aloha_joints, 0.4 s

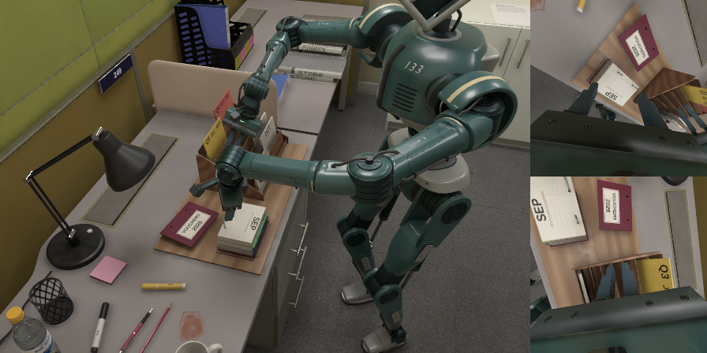R joints 75 48 -91 103 56 -62 2, 538 -187 200, 45 10 -89, 80 -50 34, 13. L joints 84 20 -94 59 -78 67 -145, 606 76 229, 8 -34 -94, -3 -94 33, 70. Torso joints 468. Base. Camera 703 883 1047, -18 -72 -67, -96 26 -2
[1.474, 0.354, -1.632, 1.032, -1.368, 1.171, -2.536, 0.64, 1.312, 0.831, -1.582, 1.800, 0.986, -1.088, 0.033, 0.12, 0.468, 0.000, 0.000, 0.000]

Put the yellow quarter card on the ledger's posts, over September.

[1.474, 0.353, -1.632, 1.031, -1.368, 1.171, -2.536, 0.64, 1.361, 0.868, -1.469, 1.445, 1.550, -1.181, -0.470, 0.12, 0.468, 0.000, 0.000, 0.000]
